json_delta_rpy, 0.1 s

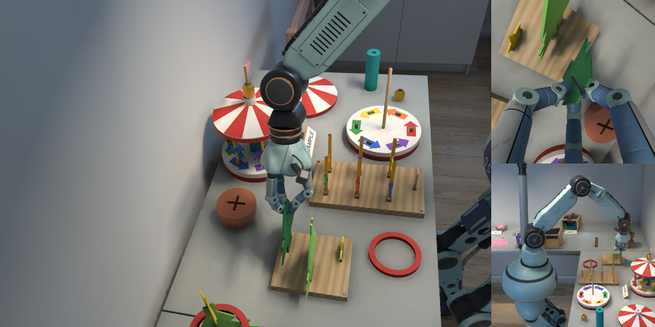R 541 63 127, 9 29 -95, 94 -33 -1, 0, tips 0 -9 146, 6 5 144, -6 5 144. Base. Camera 591 633 832, 2 -71 -71, -99 10 -12

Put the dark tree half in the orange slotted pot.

{"arm": {"position": {"x": 0.8, "y": -1.1, "z": 11.1}}}
